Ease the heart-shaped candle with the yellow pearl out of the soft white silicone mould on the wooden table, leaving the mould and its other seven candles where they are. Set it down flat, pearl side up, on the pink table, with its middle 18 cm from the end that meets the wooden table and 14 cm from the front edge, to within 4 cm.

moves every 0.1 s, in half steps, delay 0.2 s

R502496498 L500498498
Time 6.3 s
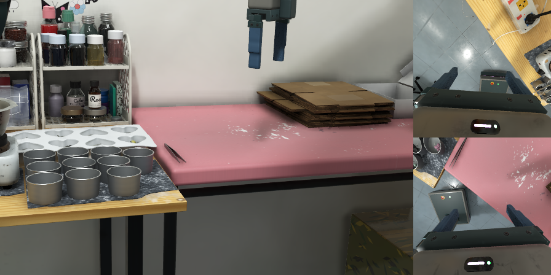C515 R528541537500600500546500589110e600432551 L361541425500600500546500589110e440507384

hold
R504496503502504500500
R503496507502510500500
R505496511504518501500e541546484 L503496496
R506496515504526501500e552568477
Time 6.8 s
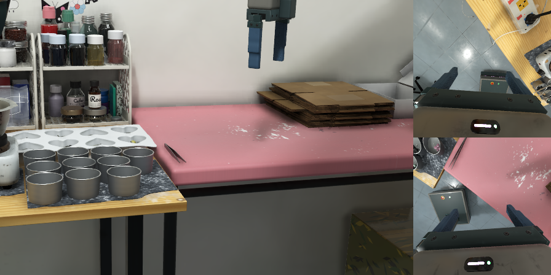C515 R528541538500600500548500588110e600433551 L361542426500600500546500589110e440507384

R504498517506532503500e557590472
R502500516506536503500e551602467
R496504512504540501500e551618457
R491506507502542500500e541632451
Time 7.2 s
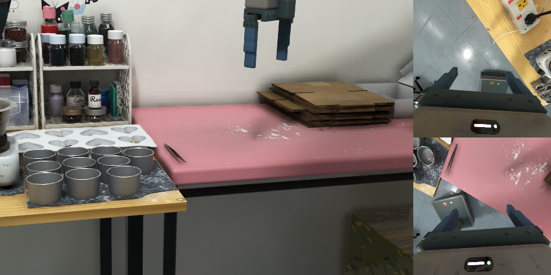C515 R528542541499600503562498578110e609445547 L362541425500600500546500589110e440507384

R486508500500542500500
R481508493498540502500
R478508487496536501500
R478506485496530501500
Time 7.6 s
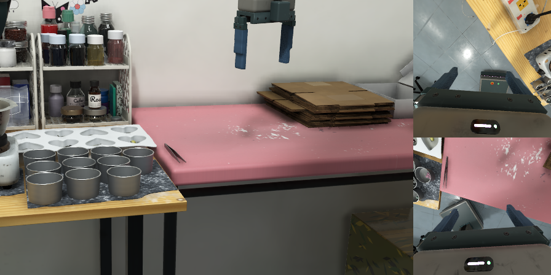C515 R526543542500600503579498561110e614467539 L361541425500600500546500589110e440507384

R480504485496524499500
R484502488496516499500
R489500490498510500500
hold
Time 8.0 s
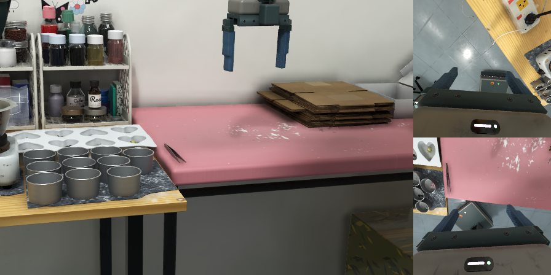C515 R522545540500600500588500548110e612482533 L361541425500600500546500589110e440507384

hold
hold
hold
hold
R503496496
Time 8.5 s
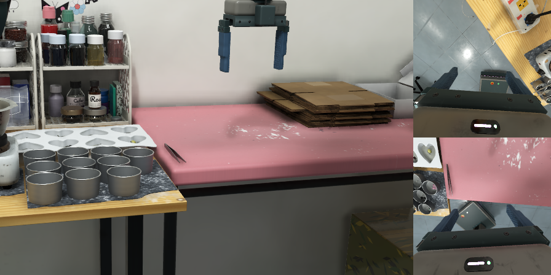C515 R522545539500600500589500546110e612484532 L362541425500600500546500589110e440507384

R503494494
hold
hold
hold
R490500503500506500460
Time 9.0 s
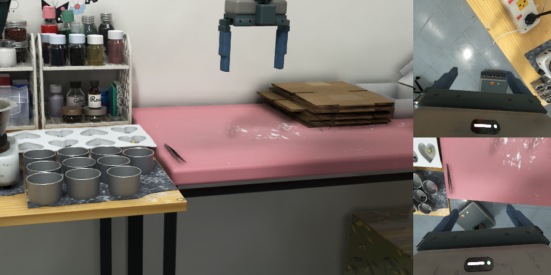C515 R522544539500600500589500546110e612483532 L362541425500600500546500589110e440507384

R473506506500512500460
R445514514500518500460
R420522521500522500500
R401528526502524500500
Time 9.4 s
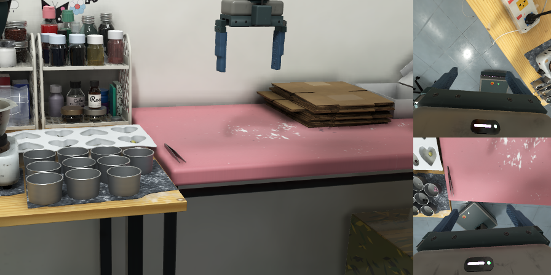C515 R518546540500600499591500541110e608493528 L362541425500600500546500589110e440507384

R389530527502526500460
R385530526502526500460
R385530526500526500460
R387532528502524498500
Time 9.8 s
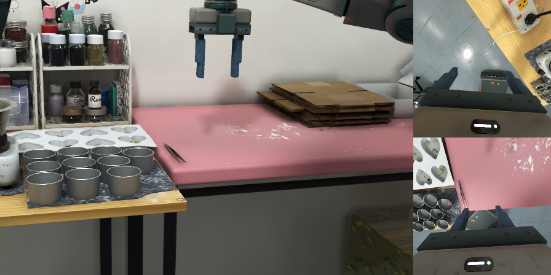C515 R500551545500600499596501527039e584516517 L361541425500600500546500589110e440507384

R389536529502524500500
R391542529502526500500
R395550527502526500500
R403564527502526500500
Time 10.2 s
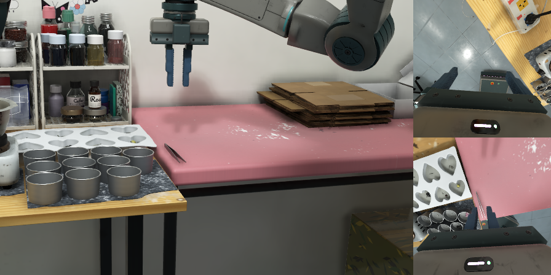C515 R481558551500600499599500513020e559524510 L361541425500600500546500589110e440507384

R414574524502526500500
R435582517502526500500
R456580512502524500500
R477566507502522500500
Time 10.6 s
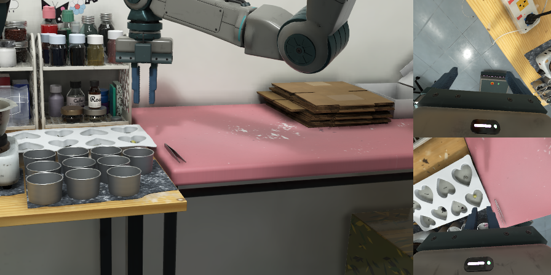C515 R466570555500600499600500498020e541524506 L361542425500600500546500589110e440507384

R492546503504516501500
R498526500504510501500
hold
hold
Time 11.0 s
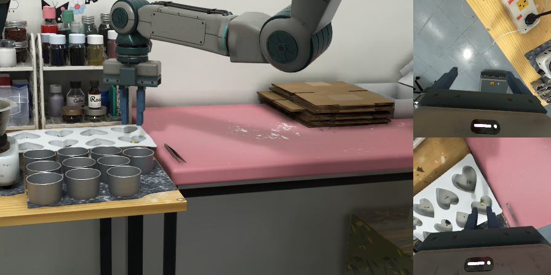C515 R463579556501600500599499487020e537524504 L361541425500600500546500589110e440507384

hold
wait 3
R504496501
hold
hold
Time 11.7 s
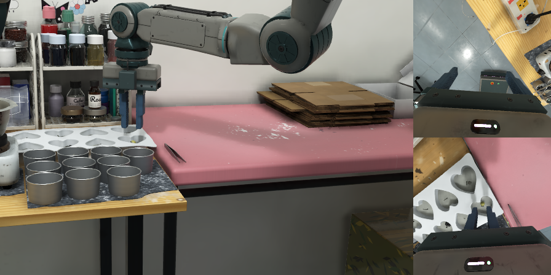C515 R462580556500600500599500486020e537524503 L361541425500600500546500589110e440507384

hold
R500498498
R500502498
R500506498
R501510496
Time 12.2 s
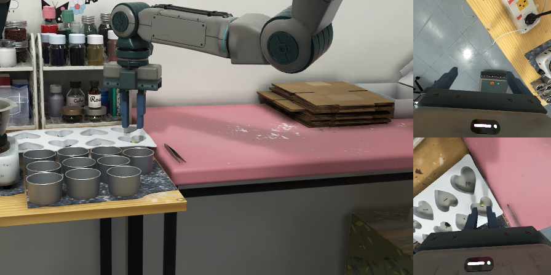C515 R463580556500600500599500486020e537524504 L361541425500600500546500589110e440507384

R501510496
R503512496500498502500
R503512496
R503512496
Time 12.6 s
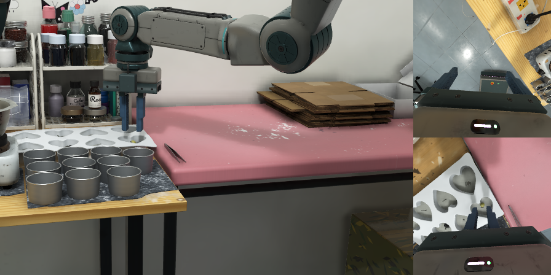C515 R462582556500600500599500487020e537524503 L361541425500600500546500589110e440507384

R501510496
R501510496
R500512498
R502512498
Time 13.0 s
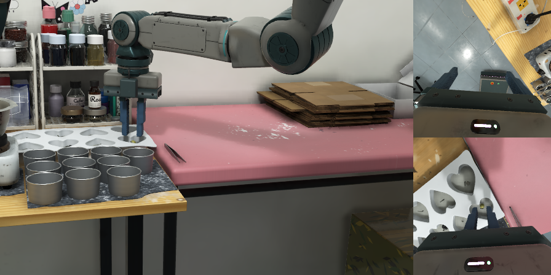C515 R463584555500600500599500487020e537525503 L361541425500600500546500589110e440507384

R502512498
R502510498
R502512498
R500512498
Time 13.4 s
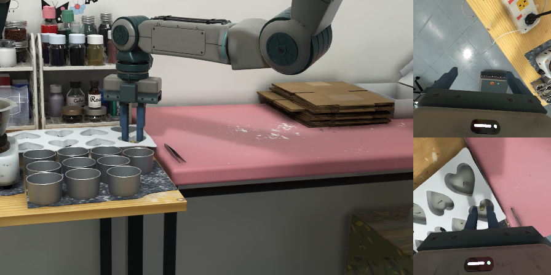C515 R463587555500600500599500487020e537525502 L361541425500600500546500589110e440507384

R500512498
R500510498
R502496498
hold
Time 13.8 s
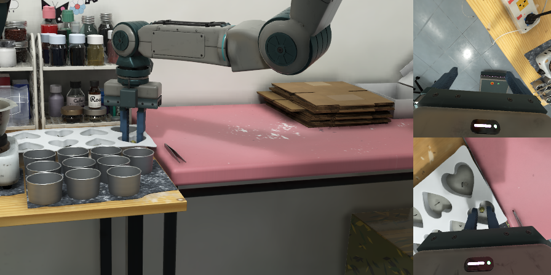C515 R463589555500600500599500487020e536525502 L361541425500600500546500589110e440507384

hold
hold
hold
hold
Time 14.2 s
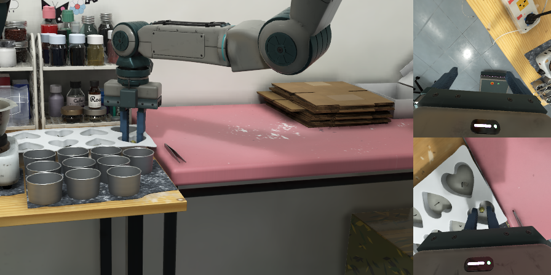C515 R463589555500600500599500487020e536525502 L361542425500600500546500589110e440507384

hold
R500498498500500500495
hold
R500498498500500500495
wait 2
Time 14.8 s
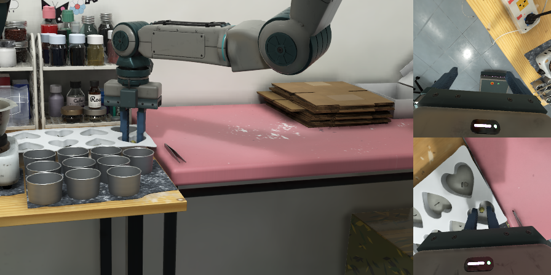C515 R463589555500600500599500487020e536525502 L361541425500600500546500589110e440507384

R500496498500500500495
hold
hold
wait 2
R502498498500500500497
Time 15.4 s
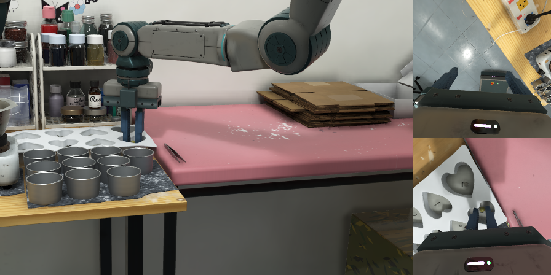C515 R463589555500600500599500487012e536525502 L361541425500600500546500589110e440507384

hold
R502496498500500500497
R500492498500500500497
R500486498500500500497
R500480498500500500497
R502472498500500500497
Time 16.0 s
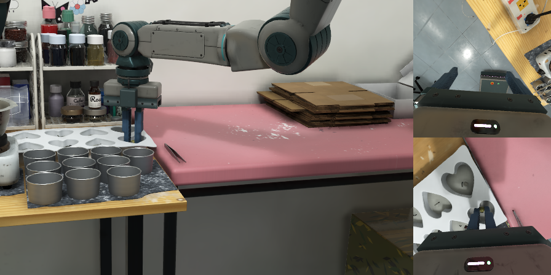C515 R463588555500600500599500487011e536525502 L361541425500600500546500589110e440507384

R502466498500500500497
R502462498500500500497
R502458498500500500497
R502458498500500500497
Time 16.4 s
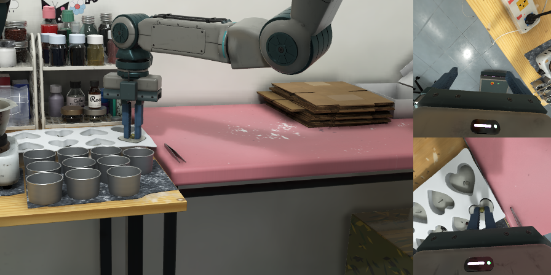C515 R463584555500600500599500487011e537525503 L361541425500600500546500589110e440507384

R500460498500500500497
R500468498500500500497
R500478498500500500497
hold
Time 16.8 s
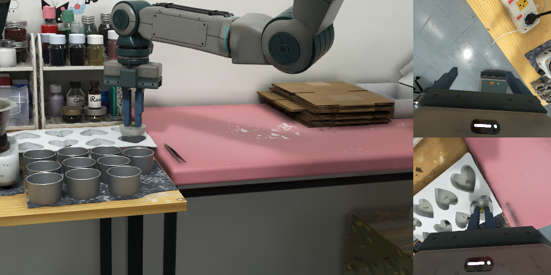C515 R463578555500600500599500487011e538524504 L361541425500600500546500589110e440507384

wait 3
R500498498500500500497
R506498499500500500497
R516498500500500500497
R538496505502500500497
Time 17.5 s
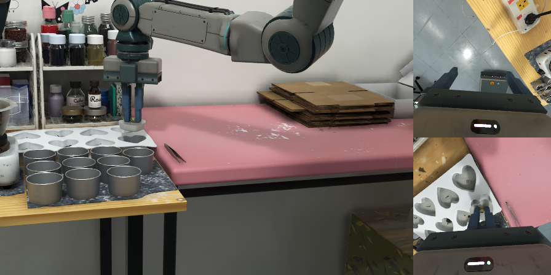C515 R463577555500600500599500487011e538524504 L361541425500600500546500589110e440507384

R563496509502500500497
R589496513500500500497
R605496515500500500497
R611496516500500500497
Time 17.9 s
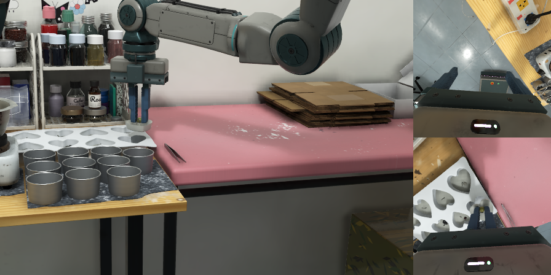C515 R469577556500600500599500487011e547525506 L361542425500600500546500589110e440507384

R613496516500500500497
R613498516
R613498516
R611500516500500500497
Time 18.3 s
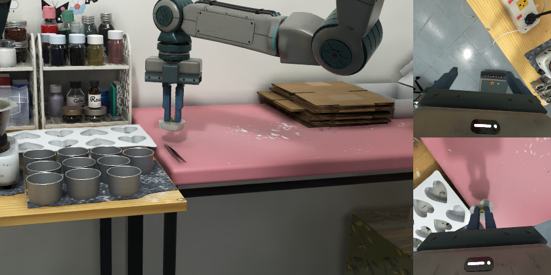C515 R488576559500600500599500487011e567523511 L362541425500600500546500589110e440507384

R609504516
R601512512
R585520510
R566526507
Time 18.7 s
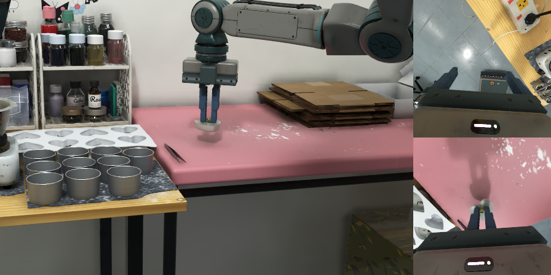C515 R507577563500600500599500487011e586517516 L362541425500600500546500589110e440507384

R540524504
R520520501
hold
R502502498500500500497
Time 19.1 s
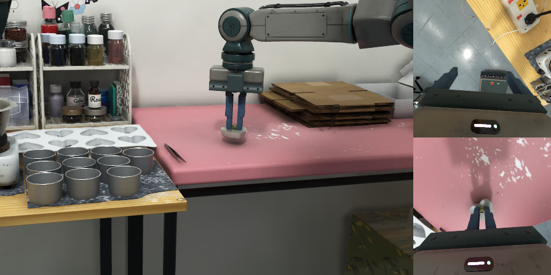C515 R517582564500600500599500487011e593514516 L362541425500600500546500589110e440507384

R501498496500500500497
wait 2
R500496498
R500496498500500500497
R502496498500500500497
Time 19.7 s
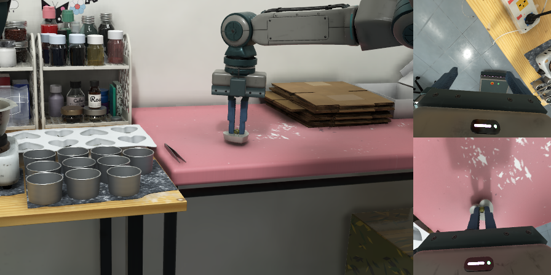C515 R517583564500600500599500487011e593514516 L361541425500600500546500589110e440507384

R502496498500500500497
R502496498500500500497
R500496498500500500497
R500496498500500500497
R500496498500500500497
R500498498500500500497
R500498498500500500497
R501504496500500500497
R503508496500500500497
R503510496500500500497
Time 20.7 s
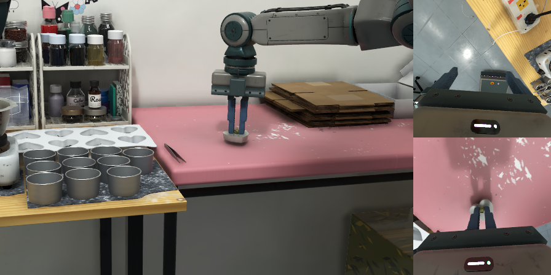C515 R517583564500600500599500487011e593514516 L361541425500600500546500589110e440507384

R500510498502500500497
R500510498502500500497
R500496498500500500500
hold
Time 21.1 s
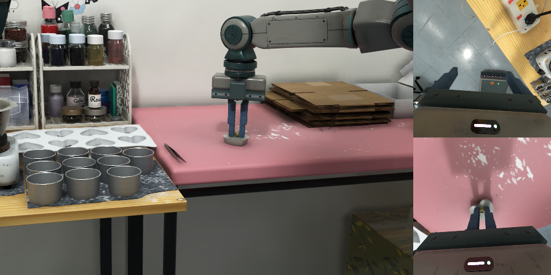C515 R517585564500600500599500487011e592515515 L362541425500600500546500589110e440507384

hold
R500496500500500500497
R502496498500500500497
hold
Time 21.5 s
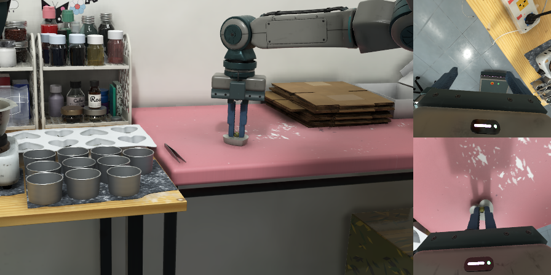C515 R517585564500600499599500487011e592515515 L361541426500600500546500589110e440507384

R500496498502500500517
hold
hold
hold
hold
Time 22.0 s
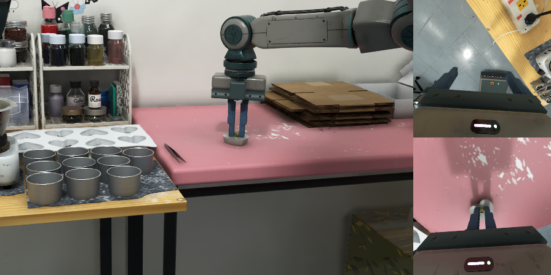C515 R517585564500600500599500487023e592515515 L361541425500600500546500589110e440507384

R502488498
R502476498500502500500
R502454498
R501432496
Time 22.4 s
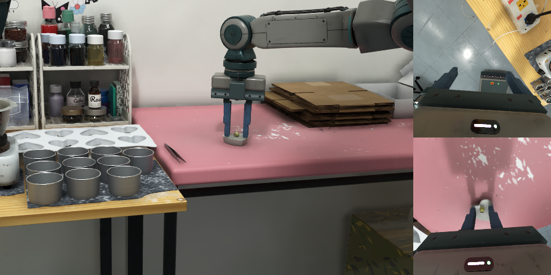C515 R517584564500600500599500487028e593514516 L361541425500600500546500589110e440507384

R501410496
R501400496
R502412498
R502434498
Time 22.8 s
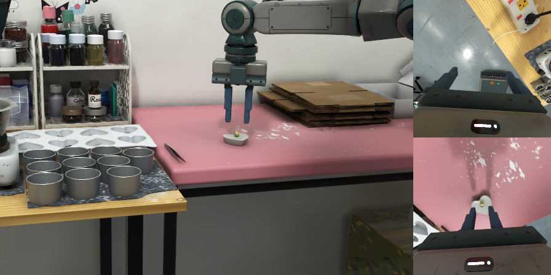C515 R517573564500600500599500486028e597507521 L361541425500600500546500589110e440507384

R502460498
hold
R501492496
hold
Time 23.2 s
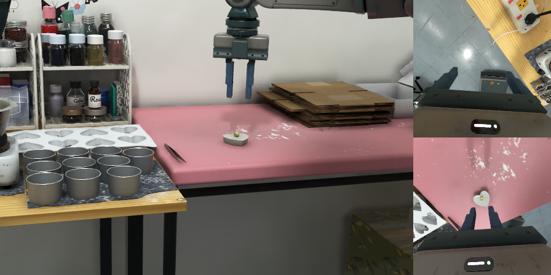C515 R517563564500600500599500487028e599502526 L362541425500600500546500589110e440507384

hold
hold
hold
hold
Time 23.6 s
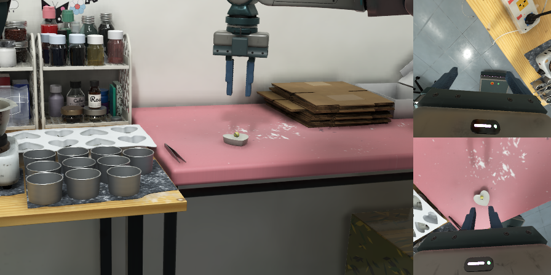C515 R517562564500600500599500486028e599502526 L361541425500600500546500589110e440507384

R501498496
hold
hold
hold
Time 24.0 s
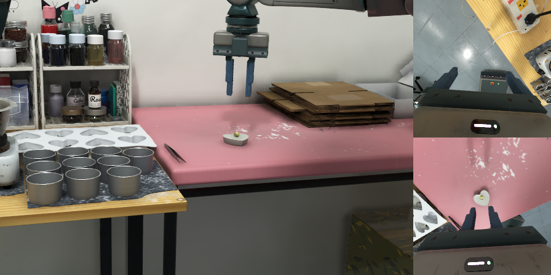C515 R517563564500600500599500486028e599502525 L361541425500600500546500589110e440507384

done
